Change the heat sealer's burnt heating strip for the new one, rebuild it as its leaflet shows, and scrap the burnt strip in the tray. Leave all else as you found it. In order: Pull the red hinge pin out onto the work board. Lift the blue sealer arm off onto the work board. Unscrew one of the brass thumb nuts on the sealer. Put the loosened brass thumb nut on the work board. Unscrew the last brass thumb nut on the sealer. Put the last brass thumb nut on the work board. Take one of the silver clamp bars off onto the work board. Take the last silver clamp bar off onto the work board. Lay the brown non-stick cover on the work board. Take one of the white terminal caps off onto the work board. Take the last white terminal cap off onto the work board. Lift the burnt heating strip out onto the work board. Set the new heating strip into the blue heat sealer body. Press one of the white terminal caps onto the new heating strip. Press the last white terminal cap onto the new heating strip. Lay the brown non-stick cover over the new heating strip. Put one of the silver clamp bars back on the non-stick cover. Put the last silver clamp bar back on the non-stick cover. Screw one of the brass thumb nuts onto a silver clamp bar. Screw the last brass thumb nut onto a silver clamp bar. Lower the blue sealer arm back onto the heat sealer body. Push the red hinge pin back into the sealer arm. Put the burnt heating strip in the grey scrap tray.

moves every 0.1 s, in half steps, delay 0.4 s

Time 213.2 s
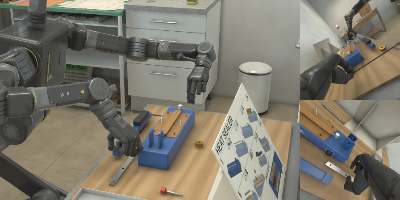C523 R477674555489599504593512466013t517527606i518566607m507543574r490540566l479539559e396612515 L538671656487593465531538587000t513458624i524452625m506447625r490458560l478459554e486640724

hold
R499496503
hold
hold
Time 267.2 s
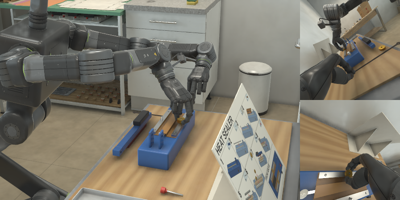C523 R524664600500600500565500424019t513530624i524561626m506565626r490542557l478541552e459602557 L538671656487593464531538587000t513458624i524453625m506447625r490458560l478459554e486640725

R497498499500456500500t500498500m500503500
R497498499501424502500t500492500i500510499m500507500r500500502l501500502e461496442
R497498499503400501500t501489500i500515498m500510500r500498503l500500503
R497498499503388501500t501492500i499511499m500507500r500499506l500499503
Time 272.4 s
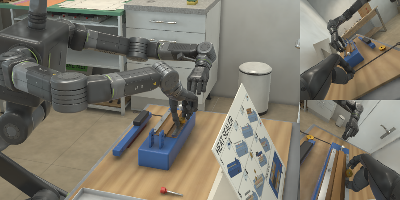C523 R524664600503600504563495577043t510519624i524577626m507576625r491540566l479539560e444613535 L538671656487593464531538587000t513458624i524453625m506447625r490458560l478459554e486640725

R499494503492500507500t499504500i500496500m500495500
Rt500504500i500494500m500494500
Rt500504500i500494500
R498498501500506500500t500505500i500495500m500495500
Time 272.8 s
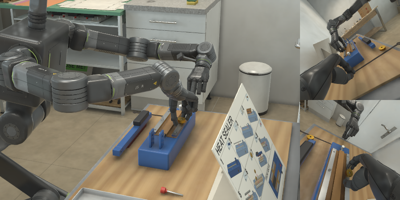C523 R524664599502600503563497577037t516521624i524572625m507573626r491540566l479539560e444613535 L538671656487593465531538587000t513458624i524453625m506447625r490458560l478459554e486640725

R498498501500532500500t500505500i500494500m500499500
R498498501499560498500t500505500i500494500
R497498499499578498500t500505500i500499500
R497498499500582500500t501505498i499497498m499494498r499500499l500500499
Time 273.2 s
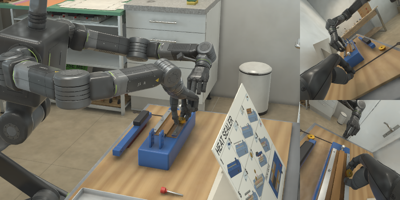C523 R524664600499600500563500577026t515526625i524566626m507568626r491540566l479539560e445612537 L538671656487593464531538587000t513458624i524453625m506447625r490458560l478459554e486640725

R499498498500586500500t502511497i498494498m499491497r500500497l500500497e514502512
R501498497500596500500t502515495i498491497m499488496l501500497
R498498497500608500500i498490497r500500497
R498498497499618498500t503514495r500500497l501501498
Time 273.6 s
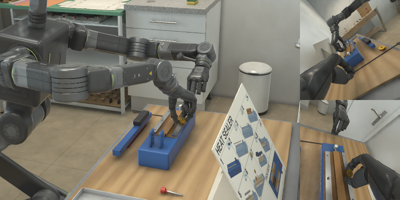C523 R524664600500600500588500548022t514529625i524564626m507569626r491540566l479539560e444607536 L538671656487593464531538587000t513458624i524453625m506447625r490458560l478459554e486640725

R497498495497620499500t504514496l500500498
R496498493498610501500t505513496i498493498m499488496r500500497l500500498
R493498492498592501500t507514496m499488495r500500497l500500498e543486570
R493498492498558501500e525482546
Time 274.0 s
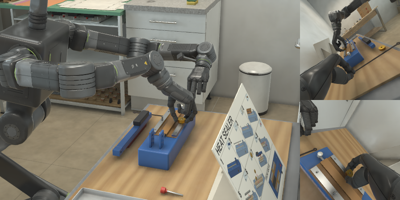C523 R524664601499600501599501486018t513532624i524562625m506567626r490540563l479539557e448606540 L538671656487593464531538587000t513458624i524453625m506447625r490458560l478459554e486641725

R491496493t509514496r500501497l500501498e512488525
hold
hold
Rt510514496i497492497m500489496r499501499l500501498
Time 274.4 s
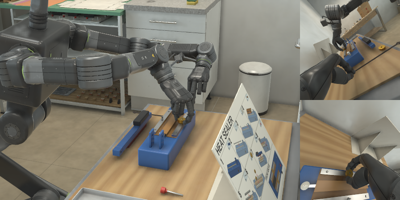C523 R525664601501600501570500428018t511532623i524562625m506567626r491540560l479540554e458605554 L538671656487593464531538587000t513458624i524453625m506447625r490458560l478459554e486640725

hold
Rt511514496r499501499
Rt506507498i498496499m500494498l500500501
Rt499500500i500499500m499500500r501499501
R492496495t499499500i500501500m500501500r501499501
Rt499499500i500501500m500502500
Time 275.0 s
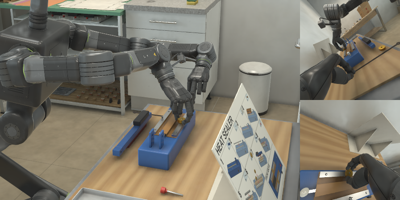C523 R525664601501600500566499425018t511531624i525562625m506567626r490541557l478541551e459604556 L538671656487593464531538587000t513458624i524453625m506447625r490458560l478459554e486640725

R494496494501486502500t500498500i499502500m500502500
R495498496501456502500t500497500i499501500m500503500
R496500498501422502500t502491500i499509499m500507499r500499502l501498502
R497500499501398502500t503489501i499512499m500508500r499501504l500499503e452508431
R497498499500386500500t503491501i498511499m500505500r499500505l500500504
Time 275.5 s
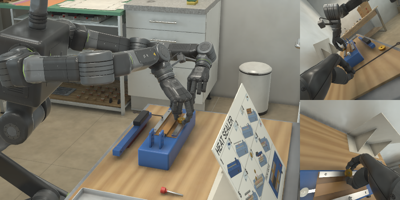C523 R524664600501600500565499424022t511530624i526565626m506568626r491540557l478541552e459603556 L538671656487593464531538587000t513458624i524453625m506447625r490458560l478459554e486640725

R498496501500384500500t502495500i499504500r500499504l500499503e446512437
R498496501502388499500t502498500i499499500r500499503l500500502e455508452
R498496501502400499500r500500502l500500502
R500498500502408499500r500500502l501500502
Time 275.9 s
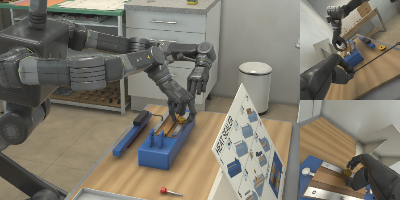C523 R524664600499600500591501458037t512522624i525573625m506575625r491540559l479540554e453604547 L538671656487593464531538587000t513458624i524453625m506447625r490458560l478459554e486641725

R500498500502414499500r500500502
R500496500503416498500t500501500m500499500r500500502l501499502
R498498501502436499500t500505500i500496500m500494500
R498500501502464499500
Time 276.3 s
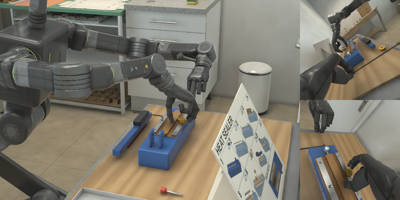C523 R524664600499600499596501529045t515517624i523577625m506577626r490540564l478540557e445606537 L538671656487593464531538587000t513458624i524453625m506447625r490458560l478459554e486640725

R497502502500488500500t500505500i500496500m500494500
Rt500504500i500496500m500494500
Rt500504500i500496500m500494500
Rt500504500i500496500m500494500
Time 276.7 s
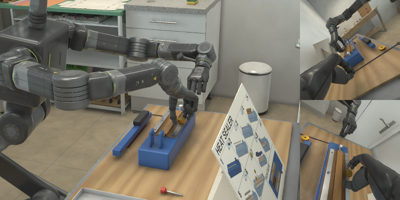C523 R524664600500600500568500574042t515518625i523576625m506575626r490540566l479539560e445613536 L538671656487593465531538587000t513458624i524453625m506447625r490458560l478459554e486640725

R498498501500520500500t500505500i500496500m500499499e497484499 Li500498500
R498498501500550500500t500505500i500496500
R497498499500574500500t500505500i500496500
R497496499500582500500t500500499i500496500e498478501
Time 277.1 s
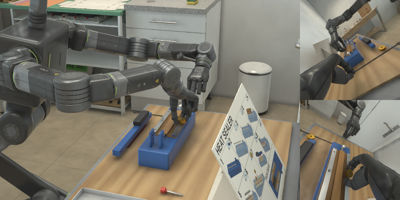C523 R524664600500600500563500577030t515524625i523570625m506568626r490540566l479539560e445614537 L538671656487593464531538587000t513458624i524453625m506447625r490458560l478459554e486640725

R498496501500586500500t500502499i500499500m500498500e510498508 Li501498500
R500498500500594500500t501508498i500497499m500495499r500501498l500500499
R499498498500602500500t501514496i499494498m500492497r500500497l500500497
R497496499499610498500t502516495i499492497m500490496l501500497
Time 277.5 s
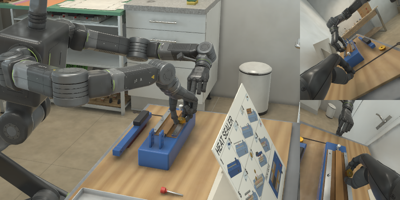C523 R524665600499600500582501558023t515529625i523566625m506568625r490540566l479539560e444609536 L538671656487593464531538587000t513458624i523452625m506447625r490458560l478459554e486640725

R499496498499616498500r500500497e558486570
R500496500499610498500t506514496m499492497r500500497l501501497
R497496499498600501500t509514496
R497496499498572501500t511515496r500500497
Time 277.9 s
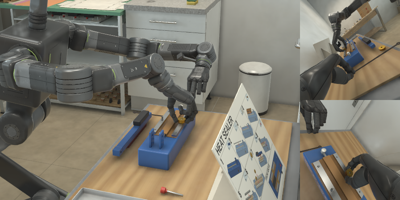C523 R524664600499600501600501502020t513531624i524565625m506568626r490540565l479539559e447608539 L538671656487593464531538587000t513458624i524453625m506447625r490458560l478459554e486641725

R496498498m500493498r500500497l500500498
R495498496500512500500
Rt510514496r500501497l500500498
hold
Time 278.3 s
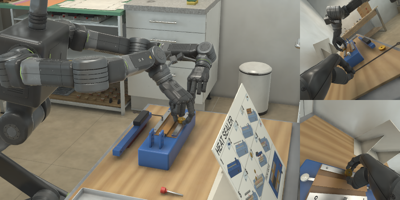C523 R524664600500600501576500436018t511532623i525564625m506566625r490540561l479540555e457606552 L538671656487593464531538587000t513458624i524453625m506447625r490458560l478459554e486641725

hold
R494496494t507510497i498495499m500494498l500501499
Rt502503500i499499500m500498500r500500501l500501500
Rt500499500i500501500m500501500l500500501
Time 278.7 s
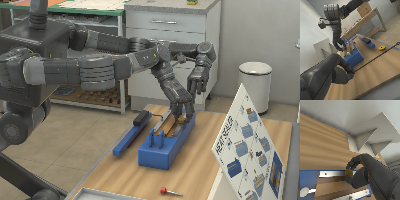C523 R524664600501600500565500424018t511532623i526564625m506567625r490540558l479540553e460607556 L538671656487593464531538587000t513458624i524453625m506447625r490458560l478459554e486641725

R496492498i500499499m500501500
R497478502501496502500i500499499m500502500e499486503
R493462511500488500500t499499500i500500499m500502500e496476500
R480460533500468500500t500494500i500504500m500506500e490476492
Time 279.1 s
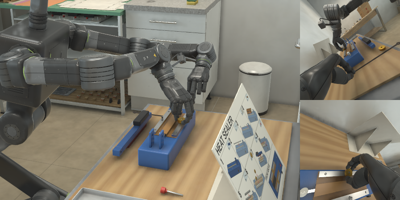C523 R524664600500600500565500424020t512531624i526566625m506566625r491541557l479541552e460607556 L538671656487593464531538587000t513458624i524453625m506447625r490458560l478459554e486641725

R465472555500448500500t502490501i499507501m500506500r500500503l501499502e487482487
R456490570500432500500t503491501m500504500r500500504l500499504
R454498576500424500500i498504500l500499503
R453508579501422502500t502497500
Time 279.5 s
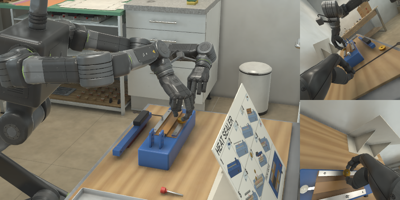C523 R523660601500600500568500427022t511530624i526566624m506569625r491541558l479540553e459604556 L538671656487593464531538587000t513458624i524453625m506447625r490458560l478459554e486641725

R453510579501422502500i499501500r499500502l500500502
R455512578502424499500e497510490
R454512576502424499500r500500502e498510492
R457514572502430499500r500500502l501500502e502512499
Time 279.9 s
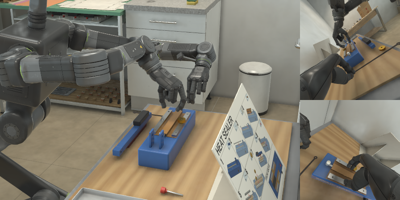C523 R515658614500600499593500464038t514521625i524573625m506574625r491540562l479539556e457602553 L538671656487593464531538587000t513458624i524453625m506447625r490458560l478459554e486640725

R460514566503436501500r500500502
R470512548501454502500r500500502
R479508531501468502500
R480512533500466500500
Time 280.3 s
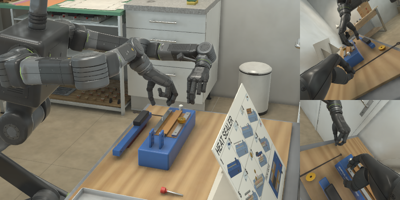C523 R507661629500600499599500514039t515520624i524574625m506574625r490540564l478539558e456604551 L538671656487593465531538587000t513458624i524453625m506447625r490458560l478459554e486641725

R474518543502458499500
R474520543502458499500
R478518534500466500500
R481520527500472500500e508512509
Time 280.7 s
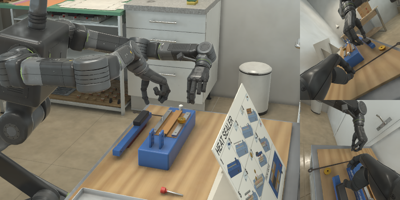C523 R502663638500600500590501543039t515520624i524574625m506574625r490540566l479539560e457606552 L538671656487593464531538587000t513458624i524453625m506447625r490458560l478459554e486640725

R481526527501472502500e509512511
R483534526501474502500
R485538523500478500500
R489528513
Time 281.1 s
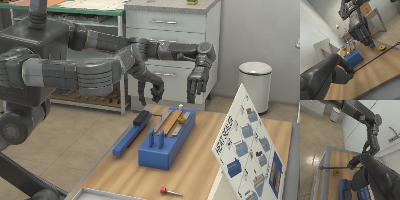C523 R498667646500600499576500565039t515520624i524574625m506574625r490540566l479539560e459610554 L538671656487593464531538587000t513458624i524453625m506447625r490458560l478459554e486640725

R495510503502496499500
hold
hold
hold
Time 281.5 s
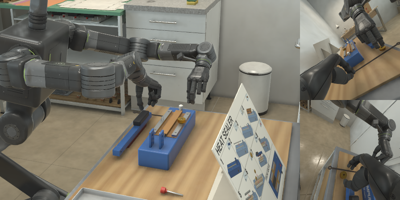C523 R495674651500600499565501576039t515520624i524574625m506574625r490540566l479539560e461613556 L538671656487593464531538587000t513458624i524453625m506447625r490458560l478459554e486641725

hold
hold
hold
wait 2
R496512498
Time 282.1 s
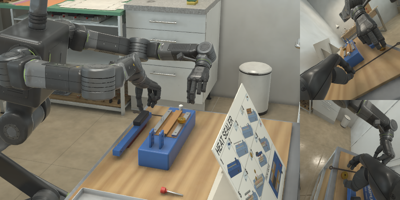C523 R495675651500600500565500576039t515520624i524574625m506574625r490540566l479539560e461614556 L538671656487593464531538587000t513458624i524453625m506447625r490458560l478459554e486641725

R495524496499498498500
R495530496
R496524498t500503500i500498500m500497500
R499518498t500505500i500495500m500495500
R497514499m500495500
R498508501t500504500i500495500m500495500
Rt500504500i500495500m500495500
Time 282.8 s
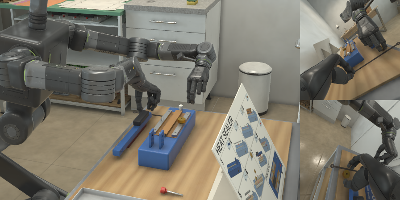C523 R494678650500600500564500577039t515520624i524574625m506574625r490540566l479539560e461616556 L538671656487593464531538587000t513458624i524452625m506447625r490458560l478459554e486641725

Rt500504500m500495500
Rt500504500i500495500m500495500
Rt500504500i500495500m500499500
Rt500499500i500495500
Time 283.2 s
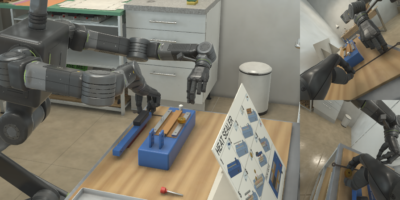C523 R494682650500600500564500577029t515525624i524569625m506568625r490540566l479539560e461619556 L538671656487593464531538587000t513458624i524452625m506447625r490458560l478459554e486641725

Rt500504499i500499499m500497499
Rt501508498i499497499m500495498r500500498l500500498
Rt501512497m500494498r500500497l500500497
R498490497i499496499m500495498
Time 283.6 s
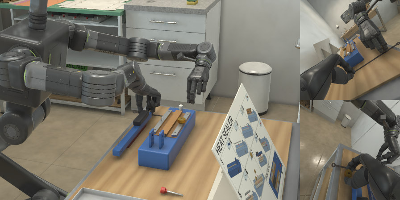C523 R494681651500600500564500577022t515527625i524565626m506565626r490540566l479539560e461619556 L538671656487593464531538587000t513458624i524452625m506447625r490458560l478459554e486641725

R498476497i499495498r500500497l501500497
R499460498r500500497
R500450496i499495499l501501498e496464498
R500448493500498500500r500500497l500500498
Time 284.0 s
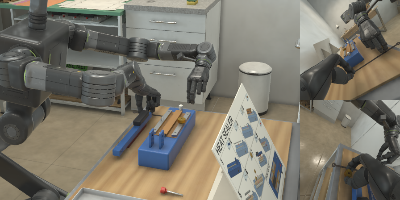C523 R494682651500600500564500577021t515529624i524565626m506564625r490540564l479539557e461619556 L538671656487593464531538587000t513458624i524452625m506447625r490458560l478459554e486641725

R500456488
R503466485500496500500r500501497l500500498
R506470475500494500500
R510470469500492500500
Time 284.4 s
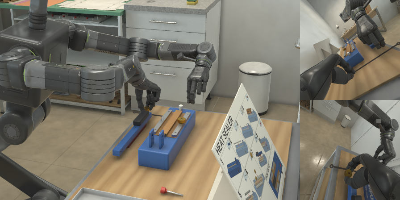C523 R494675650500600500564500577021t515529624i524564625m506564625r490540561l479540555e460615555 L538671656487593464531538587000t513458624i524452625m506447625r490458560l478459554e486641725

R509474464500492500500r499501498l500501499 Li500498500
R511476452500490500500
R520474428500486500500
R529470407500480500500r500502499l500501499
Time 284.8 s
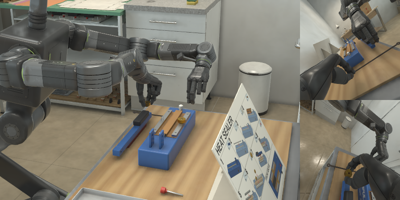C523 R496668646500600500561500579021t515529624i524564626m506564625r490541558l479540553e458610553 L538671656487593464531538587000t513458624i524452625m506447625r490458560l478459554e486640725

R532470393500476500500
R530472394500476500500e459514454
R530474397500476500500e464512463
R523478417500480500500e478510478
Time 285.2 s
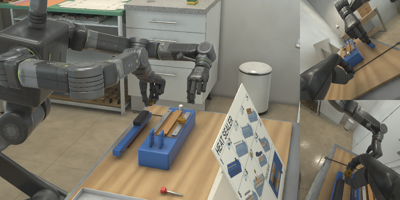C523 R499663635500600500555500584021t515529624i524564626m506564625r490542556l478541552e453609546 L538671656487593464531538587000t513458624i523452625m506447625r490458560l478459554e486640725

R515486442500486500500e485508486
R509492464500492500500 Li501498500
R509496472500494500500
R506500475498494501500
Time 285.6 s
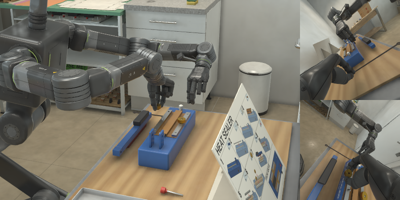C523 R505659615500600500541500591021t515529624i524564626m506564625r490543556l478541551e445612536 L538671656487593465531538587000t513458624i523452625m506447625r490458560l478459554e486641725

R506506478
R502508487
R500504493499498498500
hold
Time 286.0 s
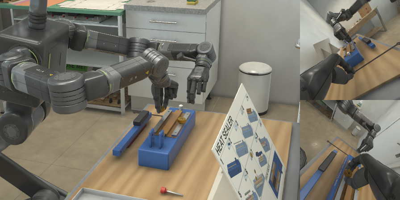C523 R508657608500600501536499593021t515529624i524564626m506564625r490543556l478541551e442613534 L538671656487593464531538587000t513458624i524452625m506447625r490458560l478459554e486640725

hold
hold
hold
hold
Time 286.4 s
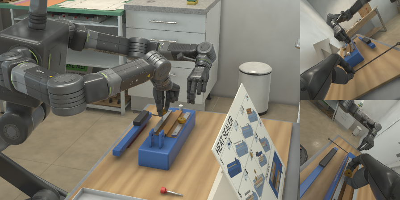C523 R508659605500600500534500594021t515529624i524564626m506564625r490543556l478541551e442614534 L538671656487593465531538587000t513458624i524452625m506447625r490458560l478459554e486640725

hold
R498498504
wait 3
R497502499504500502500
R497506499
R497512499502502503500
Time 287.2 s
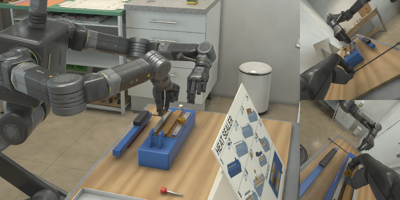C523 R508659605500600500534500594021t515529624i524564626m506564625r490543556l478541551e442614534 L538671656487593465531538587000t513458624i524452625m506447625r490458560l478459554e486640725

R498512501
R498512501
R498514501500502500500
R497514499500518500500
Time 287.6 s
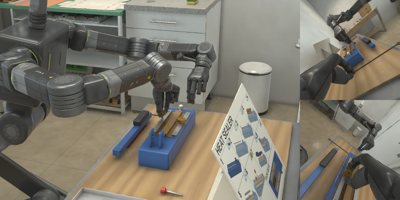C523 R508660605499600501534499594021t515529624i524564626m506564625r490543556l478541551e442615534 L538671656487593465531538587000t513458624i524452625m506447625r490458560l478459554e486640725

R499510498500536500500
R497502499500550500500e479478484
R496500500500550500500
R497498502500534500500
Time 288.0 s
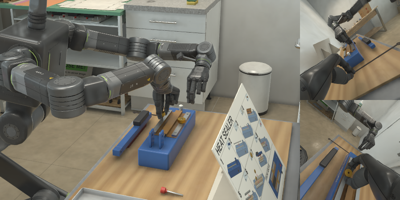C523 R508662605499600501535499594020t515529624i524564626m506563625r490543556l478541551e442616534 L538671656487593464531538587000t513458624i524452625m506447625r490458560l478459554e486640725

R497498502
hold
hold
hold
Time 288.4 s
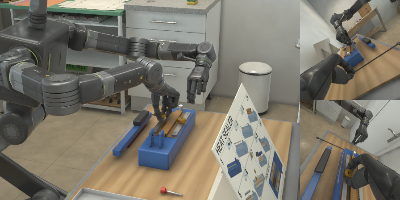C523 R508663605499600502562499579020t514529624i524564626m506564625r490543556l478541551e439613531 L538671656487593464531538587000t513458624i524452625m506447625r490458560l478459554e486640725

R496498500502500496500t501505499i500497499m500498499
R496496500508500493500t501500500i500499500m500499500
R495496499513500490500t500499500i500501500m500501500
R496498500514500489500t500498500i500502500m500501500
R500496504514500485500t500498500i500503500m500502500
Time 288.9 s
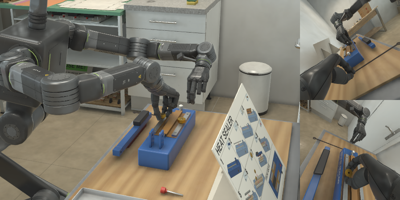C523 R508663605499600502564499577020t514529624i524564626m506564625r490543556l478541551e438612531 L538671656487593465531538587000t513458624i524452625m506447625r490458560l478459554e486640725

R505492513513500483500t501497500i500503500m500503500
R505492527509500488500t501491500i500508500m500509500r500498504l500500502
R500494544t502491500i500509500m500510500r500499503l500499503
R507498552t503494500r500498507l501498506
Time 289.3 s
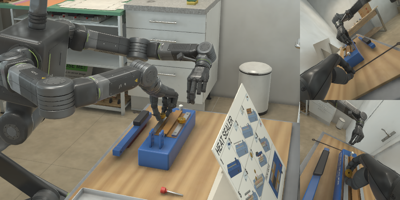C523 R508663605504600508564491576023t513527624i524566626m506565626r490543556l478541551e435615528 L538671656487593465531538587000t513458624i524452625m506447625r490458560l478459554e486640725

R520498546r500500504e541492529
R534498526t502504500r500500504l500500503e533494525
R542498505t500507499r500500502l500500502
R537498480t497508499r500500502l500500502
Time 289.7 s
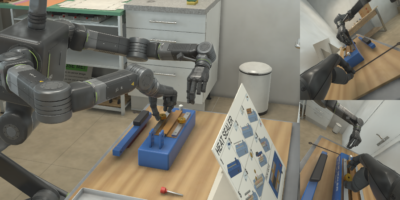C523 R509662609512598515563481575045t512514624i524573626m506573626r490542558l478541553e435617528 L538671655487593465531538587000t513458624i524452625m506447625r490458560l478459554e486640725

R526498461t492507499l501499502
R504500451t490501500r500499501
R480502454t490496501r500499501
R462504471t493492501
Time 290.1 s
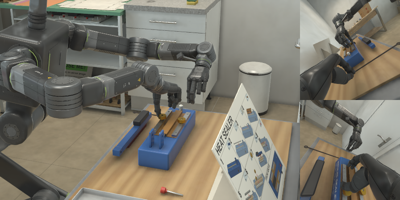C523 R514662616512598515563481575050t522511624i524577626m506576626r490542563l478540557e441616533 L538671656487593464531538587000t513458624i524452625m506447625r490458560l478459554e486640725

R452504493t498488502r500499501
R458502520t502488502
R471500538t507491502e508490505
R496500544t509497501
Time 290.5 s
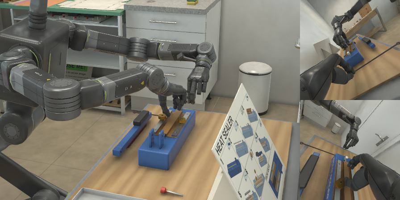C523 R516661609513598515563480575035t513527622i524577626m506576626r490541565l479539559e438617530 L538672656487593464531538587000t513458624i524452625m506447625r490458560l478459554e486640725

R515500542t509502500
R534500526t507507500
R542500505t503511500
R537498480t499512500
